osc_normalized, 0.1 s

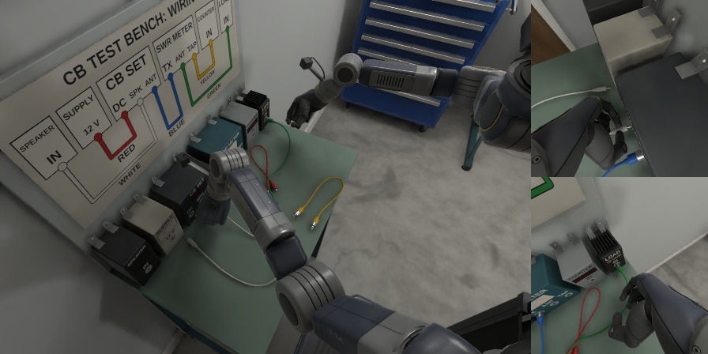R 527 -356 950, 18 70 -70, 62 -63 -47, 12, tips 17 28 106, 17 66 108, 6 43 74, -10 40 66, -21 39 60. L 615 -35 887, 36 -46 -81, 2 -87 50, 0, tips 17 -36 106, 20 -56 108, 6 -45 63, -10 -43 56, -22 -42 51. Base. Camera 270 278 1602, 29 -53 -80, -88 -47 -1

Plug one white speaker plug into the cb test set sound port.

[0.000, 0.000, 0.000, 0.000, 0.000, 0.000, 0.74, 0.000, 0.000, 0.000, 0.000, 0.000, 0.000, 0.000, 0.000, 0.000, 0.000, 0.000, 0.000, 0.000, 0.000, 0.000, 0.002, -0.003, 0.003, -0.005, 0.002, 0.001, 1.00, 0.002, -0.016, -0.013, 0.003, 0.013, -0.013, 0.000, 0.000, 0.000, 0.000, 0.000, 0.000, 0.000, 0.000, 0.000, 0.000, 0.000, 0.000]
